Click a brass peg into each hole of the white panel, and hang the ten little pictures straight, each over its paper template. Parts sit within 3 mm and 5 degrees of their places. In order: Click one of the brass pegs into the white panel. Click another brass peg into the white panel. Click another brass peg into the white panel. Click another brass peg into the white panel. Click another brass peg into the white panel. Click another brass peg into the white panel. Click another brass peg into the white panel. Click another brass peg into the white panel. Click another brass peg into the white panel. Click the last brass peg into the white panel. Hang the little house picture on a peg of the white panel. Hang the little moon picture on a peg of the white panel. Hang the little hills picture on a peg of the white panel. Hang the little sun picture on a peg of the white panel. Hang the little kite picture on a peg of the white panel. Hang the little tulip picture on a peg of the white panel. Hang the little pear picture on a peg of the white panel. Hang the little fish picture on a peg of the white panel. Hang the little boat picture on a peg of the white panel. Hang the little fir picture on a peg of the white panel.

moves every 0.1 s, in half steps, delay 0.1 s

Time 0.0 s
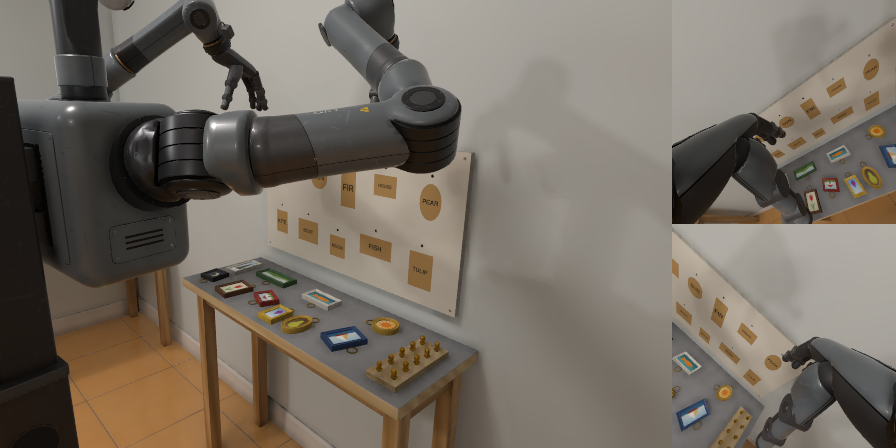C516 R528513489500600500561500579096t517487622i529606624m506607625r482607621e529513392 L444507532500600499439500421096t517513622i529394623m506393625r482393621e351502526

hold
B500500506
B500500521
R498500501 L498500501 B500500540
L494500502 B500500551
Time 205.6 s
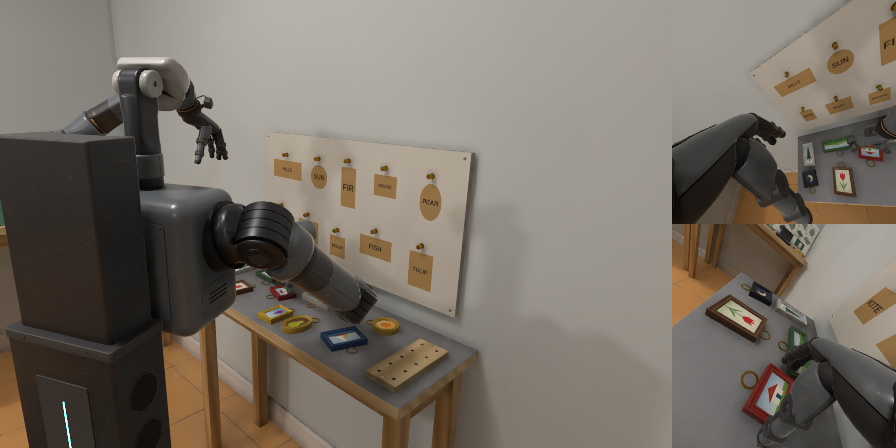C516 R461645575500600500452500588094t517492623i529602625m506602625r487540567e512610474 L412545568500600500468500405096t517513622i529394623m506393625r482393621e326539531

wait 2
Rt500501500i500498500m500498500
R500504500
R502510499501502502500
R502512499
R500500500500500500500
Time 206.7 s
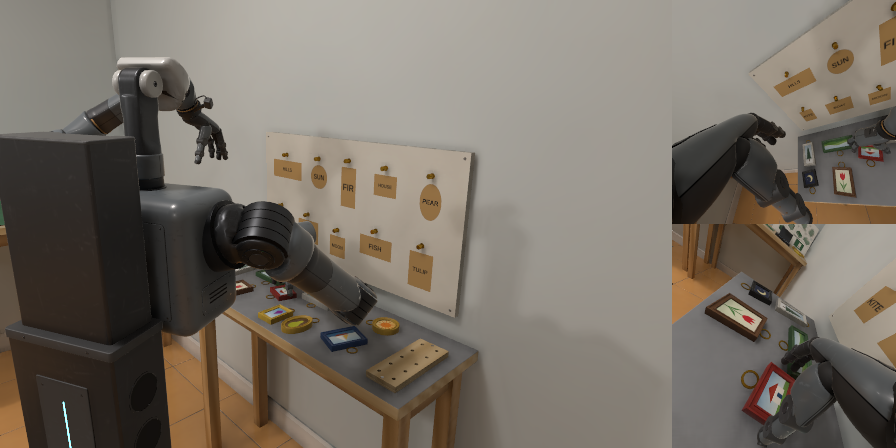C516 R461646575500600500453499588091t517493623i528600625m506600625r487540567e512610474 L412545568500600500468500405096t517513622i529394623m506393625r482393621e326539531

hold
R502496499
R502492499m500501500
R500494500
hold
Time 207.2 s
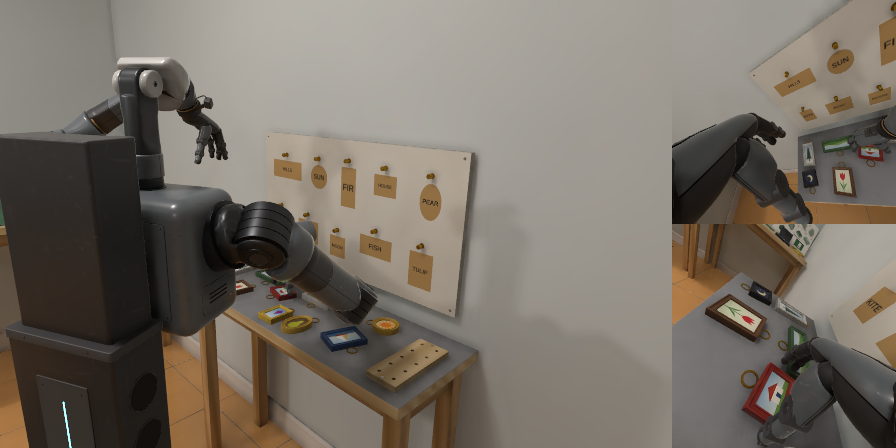C516 R461645575500600500453500588091t517493623i528600625m506601625r487540567e512610474 L412545568500600500468500405096t517513622i529394623m506393625r482393621e326539531

R498500501498500501500
hold
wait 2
R502502499t500502500i500499500m500498500
R502506496500500497500
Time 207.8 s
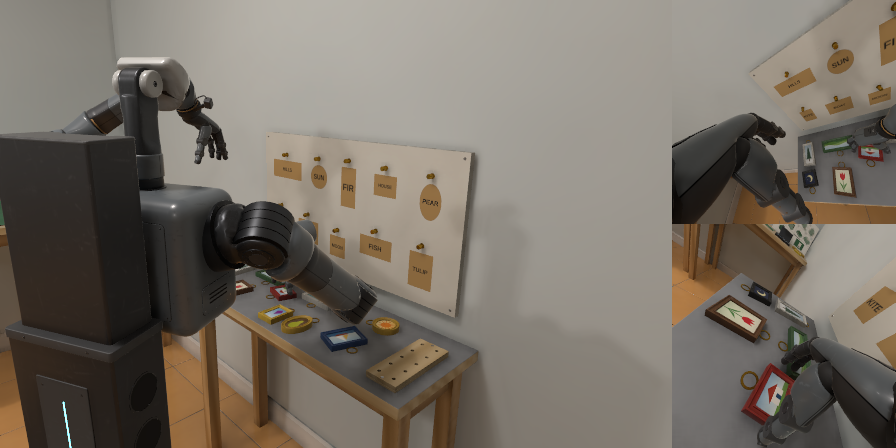C516 R461645575499600499453500588091t517493623i528600625m506601625r487540567e512610474 L412545568500600500468500405096t517513622i529394623m506393625r482393621e326539531

R502510496
R500510497
R500512497500500500500
R500500500
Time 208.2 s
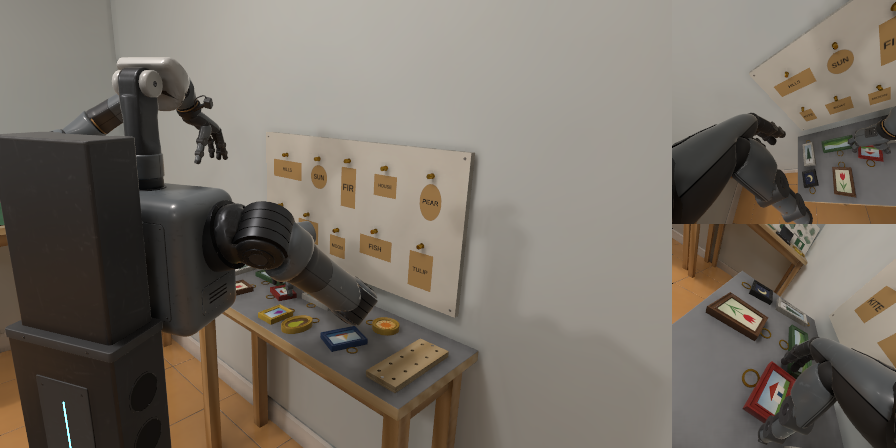C516 R461646574500600500453500588088t517495623i528599625m506599624r487540567e512610474 L412545568501600500468500405096t517513622i529394623m506393625r482393621e326539531

R500498500
hold
hold
hold
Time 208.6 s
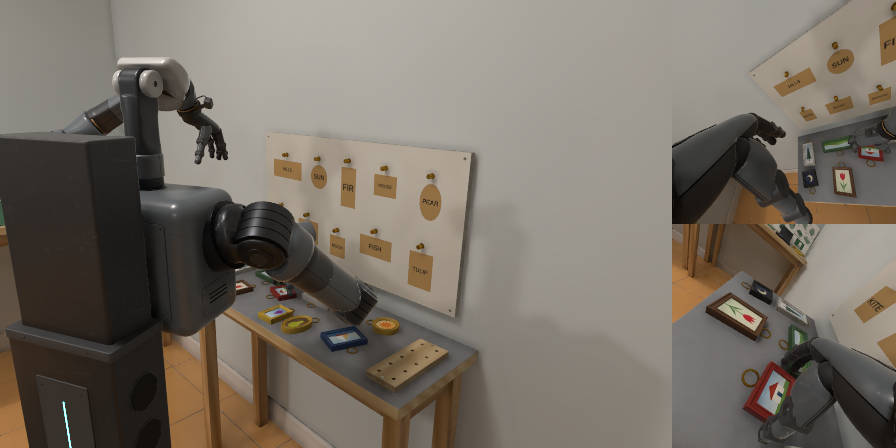C516 R461646574500600500453500588088t517495623i528599625m506599625r487540567e512610474 L412545568500600500468500405096t517513622i529394623m506393625r482393621e326539531

hold
R502496499
R500494500
R498494501
R497498502
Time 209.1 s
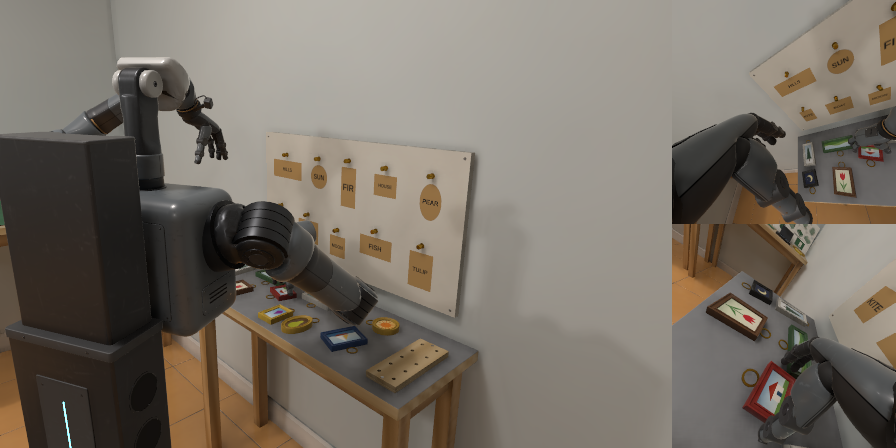C516 R462645574501600500453500588088t517495623i528599625m506599625r487540567e512610474 L412545568500600500468500405096t517513622i529394623m506393625r482393621e326539531

hold
hold
hold
R500480500t500497500i500503500m500503500
